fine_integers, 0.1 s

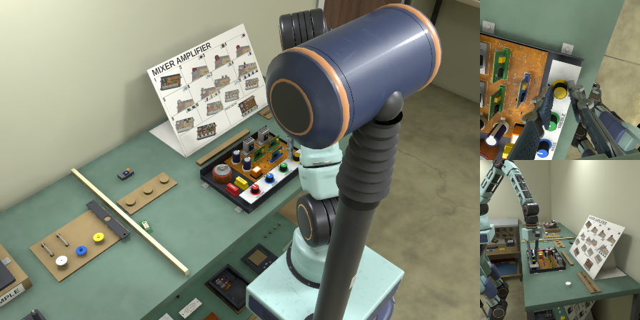R 362 -343 911, 0 0 -100, -86 -51 0, 27. Base. Camera -273 573 1904, 51 -53 -68, -72 -70 1
36241,-34334,91120,27245,-15600,86,2666,0,0,0

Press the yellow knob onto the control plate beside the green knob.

36237,-34344,91089,27224,-15583,28,3584,-2,-17,-1
